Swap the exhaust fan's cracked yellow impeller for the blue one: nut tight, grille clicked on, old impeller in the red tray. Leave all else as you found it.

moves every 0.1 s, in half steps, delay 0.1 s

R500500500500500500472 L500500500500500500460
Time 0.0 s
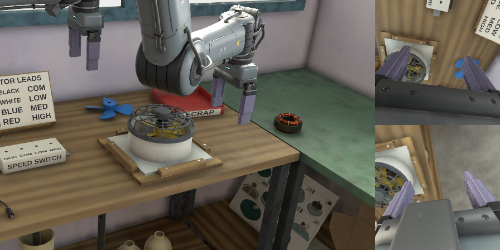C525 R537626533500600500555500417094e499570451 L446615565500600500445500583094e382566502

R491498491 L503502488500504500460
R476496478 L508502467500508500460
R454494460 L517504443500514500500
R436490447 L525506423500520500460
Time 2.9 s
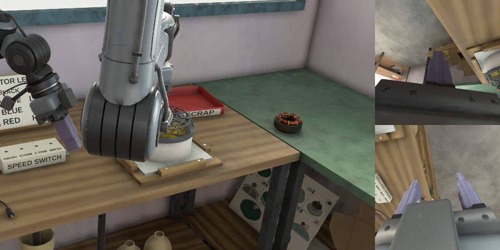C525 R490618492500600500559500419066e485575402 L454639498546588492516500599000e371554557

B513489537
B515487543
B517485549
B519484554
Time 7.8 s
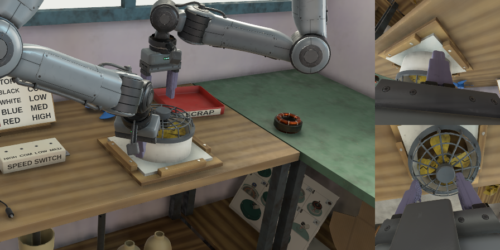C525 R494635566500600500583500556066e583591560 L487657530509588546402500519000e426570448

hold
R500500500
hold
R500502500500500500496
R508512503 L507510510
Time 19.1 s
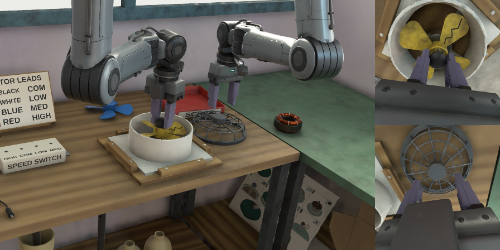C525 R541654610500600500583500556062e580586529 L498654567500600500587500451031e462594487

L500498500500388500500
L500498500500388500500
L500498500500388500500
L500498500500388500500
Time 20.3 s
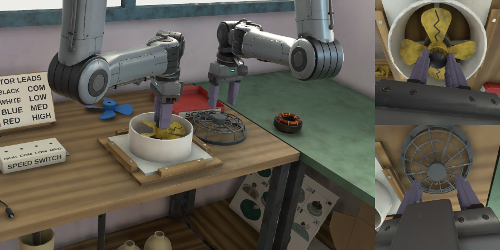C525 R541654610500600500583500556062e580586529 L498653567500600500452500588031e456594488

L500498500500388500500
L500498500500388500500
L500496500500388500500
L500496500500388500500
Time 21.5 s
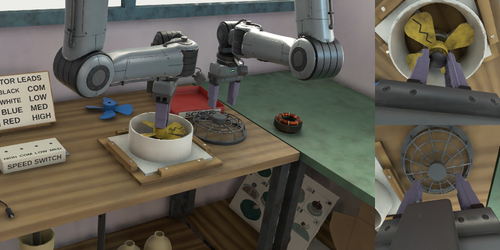C525 R541654610500600500583500556062e580586530 L498653567500600500495500400031e457594498

L500496500500386500500e495500503
L500496500500388500500e495500504
L501496502500388500500e496500506
L501496502500394500500e497500504
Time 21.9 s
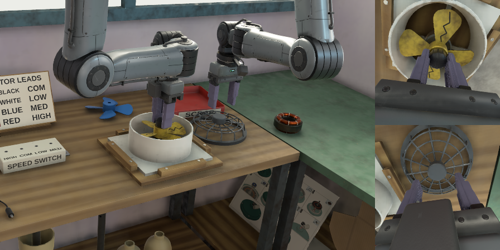C525 R541654610500600500583500556062e580586530 L498653567500600500565500424031e457594498

L501496502500434500500
hold
hold
hold
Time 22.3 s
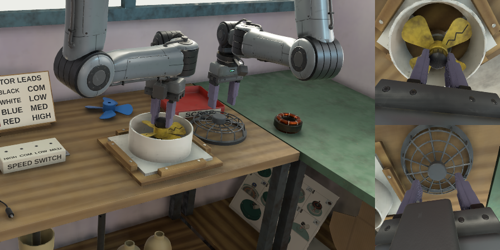C525 R541654610500600500583500556062e580586530 L498653567500600500594500465031e457594499

L500496500500500500510
hold
hold
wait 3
L499502498500526500500
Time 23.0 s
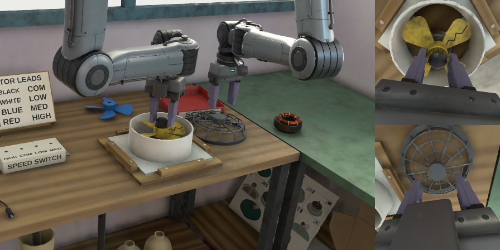C525 R541654610500600500583500556062e580586529 L498653567500600500594500465041e456594499

L500500500500572500500
L500500500500602500500
L500500500500612500500
L499500498500612500500
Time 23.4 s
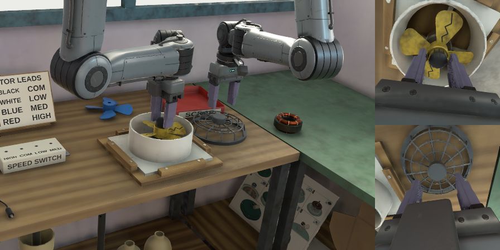C525 R541654610500600500583500556062e580586530 L498653567500600500559500420041e456594496

L500500500500612500500
L500500500499612498500
L500500500499612498500
L500502500500610500500
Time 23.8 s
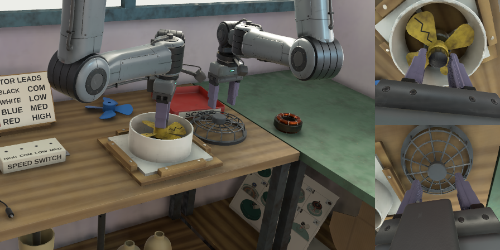C525 R541654610500600500583500556062e580586529 L498653567500600500477500403041e456594491

L500500500500610500500
L500500500500612500500
L500500500499612498500
L500500500499612498500
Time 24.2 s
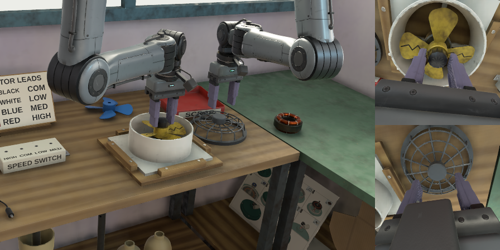C525 R541654610500600500583500556062e580586530 L498653567499600500417499445041e456594488

L500500500500612500500
L500500500500612500500
L500500500500612500500
L502500499500612500500
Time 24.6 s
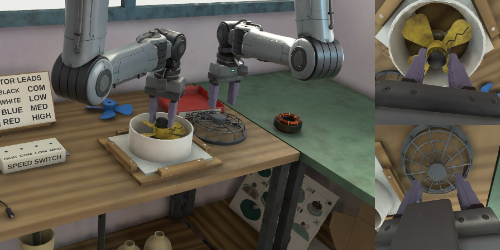C525 R541654610500600500583500556062e580586530 L498653567500600500404500528041e458594486

L500500500499612498500
L500500500499612498500
L502500499500610500500
L500500500500610500500
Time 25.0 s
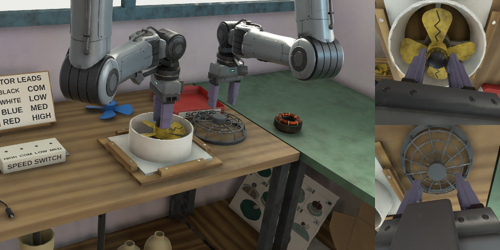C525 R541654610500600500583500556062e580586530 L498653567500600500469500595041e462594486

L498500501500612500500
L500500500500612500500
L501500502500612500500
L501500502500612500500
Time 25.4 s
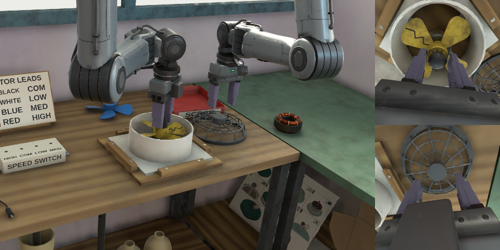C525 R541654610500600500583500556062e580586530 L498653567500600500552500585041e465594489

L500500500500612500500
L499500498500612500500e510500506
L500500500500612500500e502500499
L499500498500612500500e502500499
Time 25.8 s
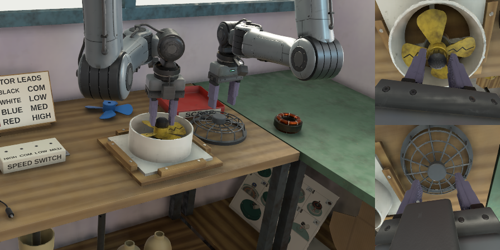C525 R541654610500600500583500556062e580586530 L498653567500600500599500515041e468594493

L500500500500612500500e501500502
L501500502500586500460
L500500500500540500500e501500502
L500500500
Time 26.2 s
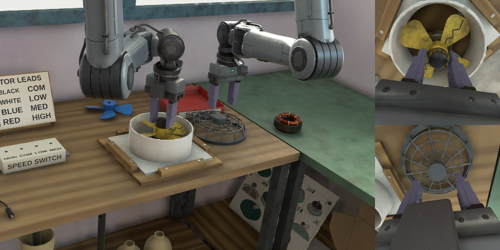C525 R541654610500600500583500556062e580586529 L498653567500600500585500447041e469594493

hold
L500500500500500500500
hold
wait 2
L500500500500452500500
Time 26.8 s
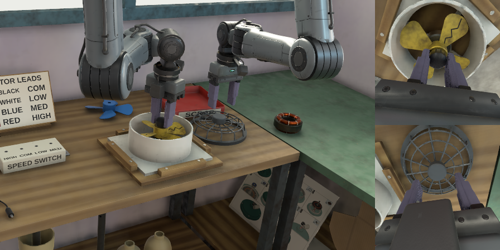C525 R541654610500600500583500556062e580586530 L498653567500600500584500446031e469594493

L500500500500404500500
L500500500500388500500
L500500500500386500500
L500500500500388500500
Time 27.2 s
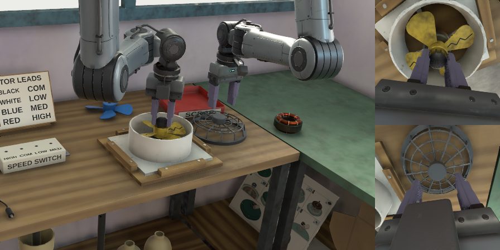C525 R541654610500600500583500556062e580586530 L498653567500600500599500490031e466594490

L500500500500388500500
L500500500500388500500
L500500500500388500500
L500500500500388500500
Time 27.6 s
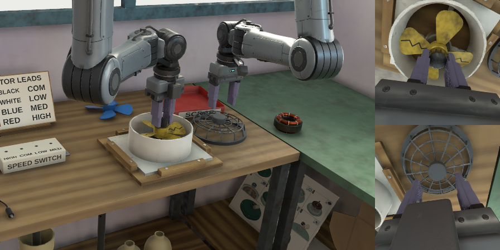C525 R541654610500600500583500556062e580586530 L498653567500600500564500577031e462594487

L500498500500388500500
L500498500500388500500
L500498500500388500500
L501498502500388500500
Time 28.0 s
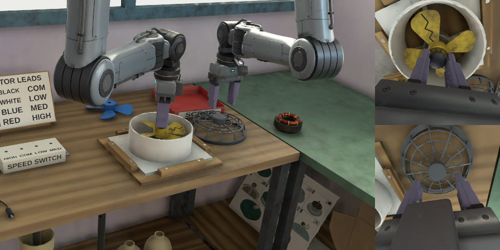C525 R541654610500600500583500556062e580586530 L498653567500600500482500598031e459594486

L501498502500388500500
L501498502500388500500
L501498502500388500500
L501498502500388500500
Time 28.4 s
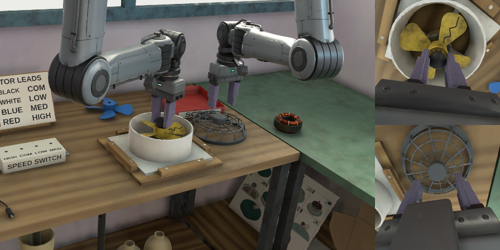C525 R541654610500600500583500556062e580586529 L498653567500600500414500551031e457594487

L501498502500388500500
L501498502500388500500
L501498502500388500500
L500498500500388500500e498502528
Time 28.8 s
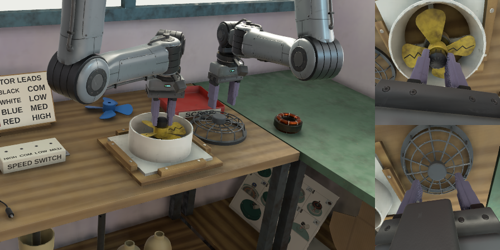C525 R541654610500600500583500556062e580586530 L498653567500600500406500467031e456594489

L500498500500388500500
L501498502500388500500
L501498502500388500500
L501498502500388500500
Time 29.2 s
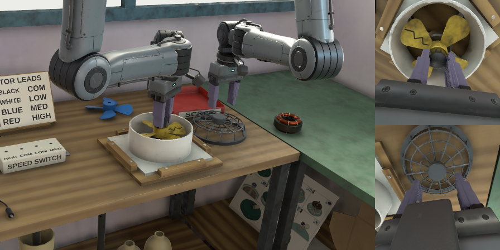C525 R541654610500600500583500556062e580586530 L498653567500600500464500407031e456594495

L500498500500388500500e499498516
L500498500500388500500e498498505
L500496500500388500500e497500504
L500496500500388500500e497500504
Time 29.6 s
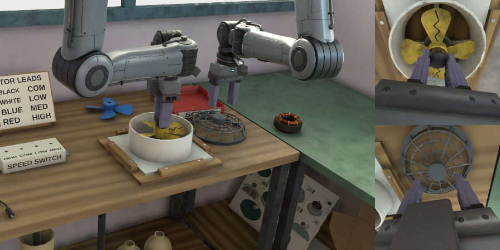C525 R541654610500600500583500556062e580586530 L498653567500600500548500412031e456594499

L500496500500396500500e497500504
L501496502500436500500
L501496502500478500500
hold
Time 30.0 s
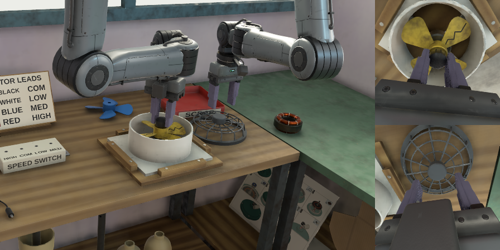C525 R541654610500600500583500556062e580586529 L498653567500600500592500461031e456594499

hold
L500500500
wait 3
L500500500500500500511
hold
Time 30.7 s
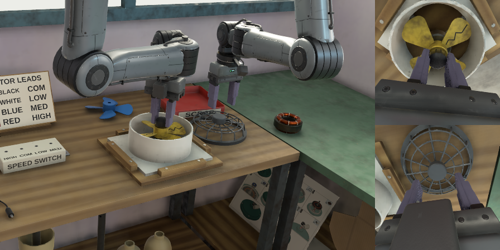C525 R541654610500600500583500556062e580586530 L498653567500600500594500465031e457594499

hold
hold
L500500500500502500500
L500500500500538500500
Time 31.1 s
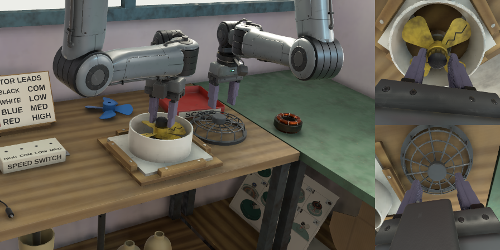C525 R541654610500600500583500556062e580586530 L498653567500600500594500465042e456594499

L500498500500586500500
L500498500500608500500
L500498500500612500500
L500500500500612500500
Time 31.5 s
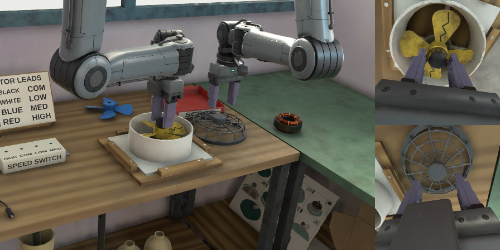C525 R541654610500600500583500556062e580586530 L498652567500600500554500416042e456594496

L500500500500612500500
L500500500499612498500
L500500500499610498500
L500500500500610500500
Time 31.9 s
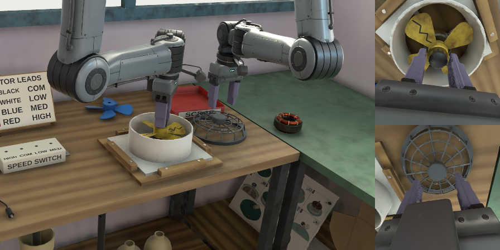C525 R541654610500600500583500556062e580586529 L498652567500600500471499404042e456594491

L498500501502612499500
L498500501502612499500
L501500497500612500500
L500500500500612500500
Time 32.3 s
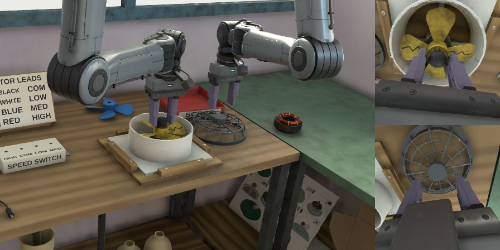C525 R541654610500600500583500556062e580586530 L498652567500600501408500460042e456594487

L501500502500612500500
L502500499500612500500
L500500500498612501500
L500500500500612500500
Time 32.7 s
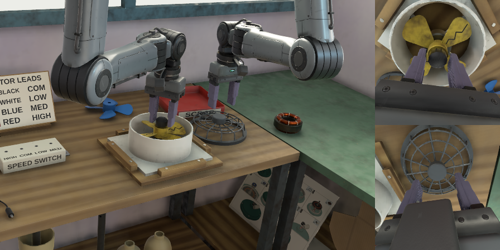C525 R541654610500600500583500556062e580586530 L498652567500600501406500534042e458594486

L500500500500610500500
L500502500500612500500
L500502500500612500500
L500500500500612500500
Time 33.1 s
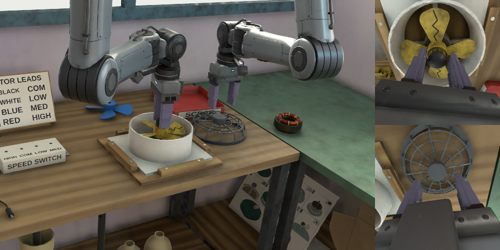C525 R541654610500600500583500556062e580586530 L498653567500600501476500597042e461594486

L500500500498612501500
L500500500498612501500
L501498502500612500500
L500500500500612500500
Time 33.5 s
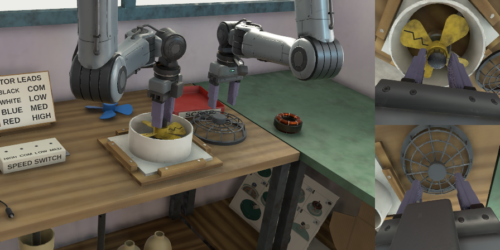C525 R541654610500600500583500556062e580586530 L498653567500600500558500582042e466594489

L500500500500612500500
L500500500500610500500e512500507
L500500500500612500500e502500499
L499500498500612500500e501500497
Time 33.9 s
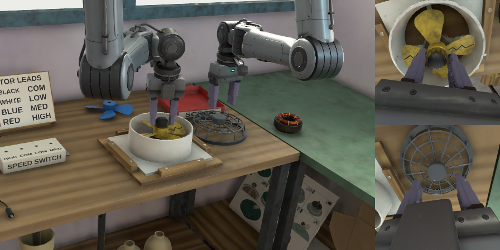C525 R541654611500600500583500556062e580586530 L498653567500600500598500520042e469594492

L500500500500608500460e500498500
L501500502500574500500e500498500
L501500502500530500500
hold
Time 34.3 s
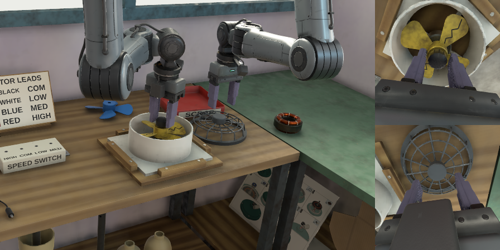C525 R541654610500600500583500556062e580586529 L498653567500600500585500447042e469594492

hold
hold
hold
hold
L500500500500450500500
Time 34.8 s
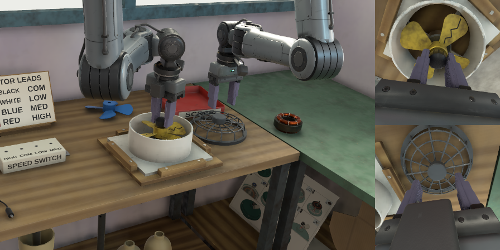C525 R541654610500600500583500556062e580586529 L498653567500600500584500446031e469594492

L500500500500402500500
L500500500500390500500
L500500500500388500500
L500500500500388500500
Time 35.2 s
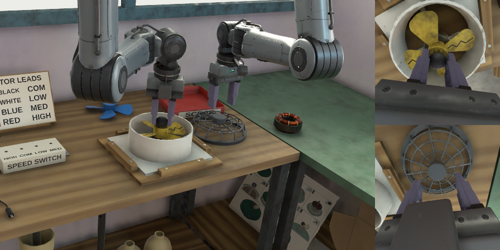C525 R541654610500600500583500556062e580586529 L498653567500600500599500512031e466594490

L502498499500388500500
L502498499500388500500
L502498499500388500500
L503498501500388500500
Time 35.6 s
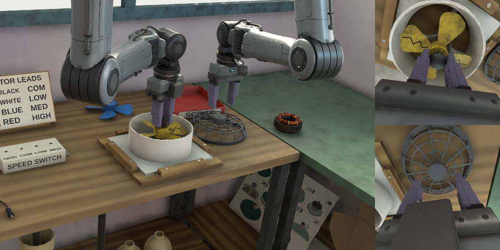C525 R541654610500600500583500556062e580586530 L498653567500600500555500584031e462594487

L503498501500388500500
L503498501500388500500
L503498501500388500500
L503498501500388500500
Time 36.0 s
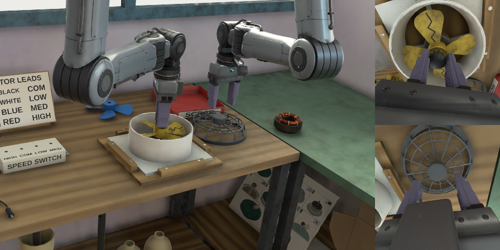C525 R541654610500600500583500556062e580586529 L498653567500600500482500598031e459594486

L501498502500388500500
L502498504500388500500
L502498504500388500500
L501498502500388500500
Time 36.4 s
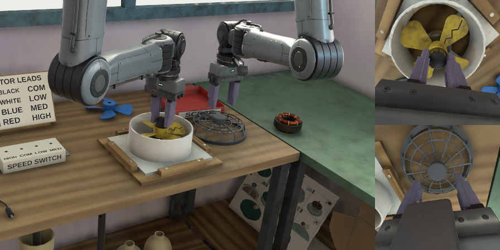C525 R541654610500600500583500556062e580586529 L498653567500600500409500541031e457594487

L501498502500390500500
L501498502500388500500
L499498503500388500500e496500529
L499498503500388500500
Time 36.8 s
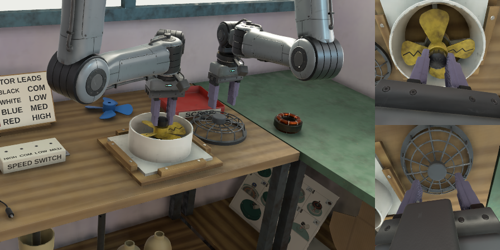C525 R541654610500600500583500556062e580586530 L498653567500600500406500467031e456594489

L499498503500386500500
L501498502500388500500
L501496502500388500500
L501496502500388500500
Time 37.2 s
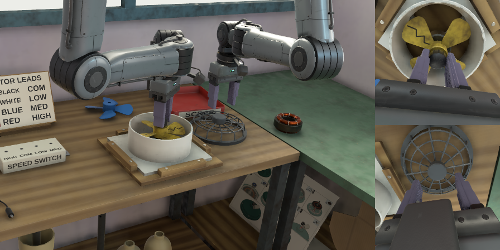C525 R541654610500600500583500556062e580586530 L498652567500600500464500407031e456594495

L501496502500388500500e496498520
L501496502500388500500e495500504
L500496500500388500500e496500500
L500496500500388500500e496498500
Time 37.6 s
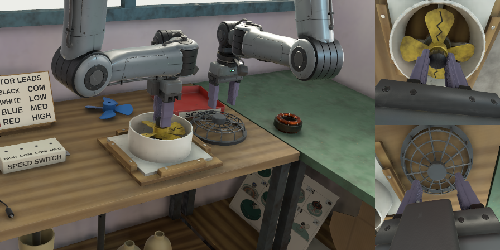C525 R541654610500600500583500556062e580586530 L498652567500600500557500418031e456594499

L500496500500396500500
L500496500500434500500e495500509
hold
hold
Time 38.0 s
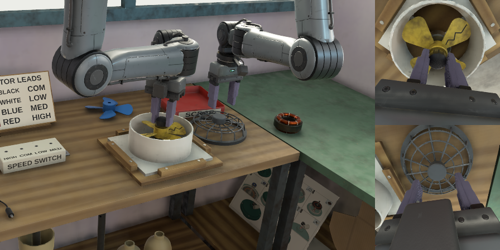C525 R541654610500600500583500556062e580586530 L498652567500600500594500465031e456594499

hold
L500500500500500500500
hold
R500500500
hold
L500500500500500500510
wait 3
